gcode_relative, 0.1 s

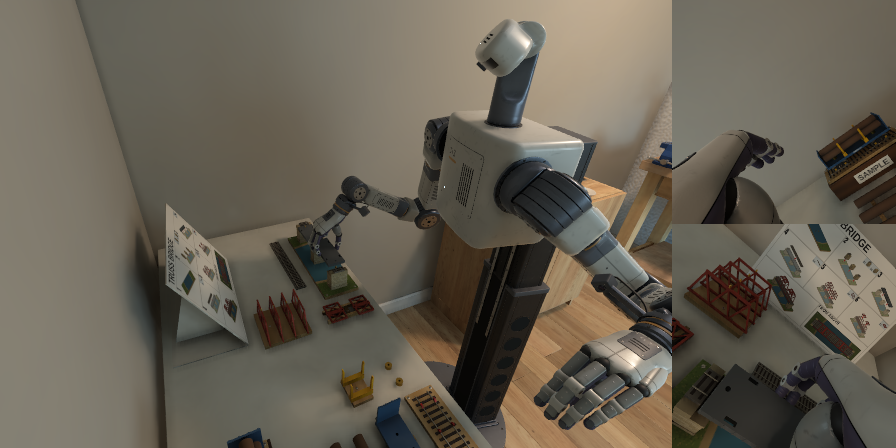R 422 -232 107, 1 0 -100, 97 26 1, 52, tips 15 10 124, 24 77 125, 6 76 125, -10 42 56, -22 42 51. L 209 499 328, 56 14 -82, -79 -21 -58, 96, tips 15 12 123, 21 -106 124, 4 -106 125, -13 -107 122, -28 -104 102. Base. Camera 568 729 778, -16 -85 -51, -98 18 1

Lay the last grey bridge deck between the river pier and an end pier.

T1 G91 G1 X0.0 Y0.0 Z0.0 A0.0 B0.0 C0.0 S37.0
